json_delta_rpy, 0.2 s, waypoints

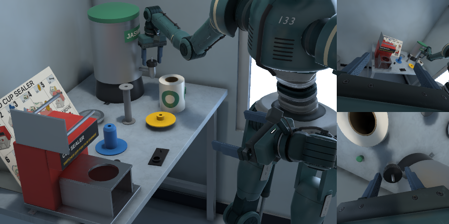R 15 -763 173, 5 -5 -100, 98 -18 6, 58. L 498 270 488, 18 -97 -14, -96 -21 19, 110. Base. Camera 1223 1045 1114, -51 -72 -48, -80 59 -3

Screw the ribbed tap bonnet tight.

{"right": {"position": {"x": 0.5, "y": -0.4, "z": -0.1}, "rotation": {"roll": 0.9, "pitch": 2.1, "yaw": 27.5}}, "base": {"forward": -0.2, "left": -0.1, "turn_left": 0.0}}
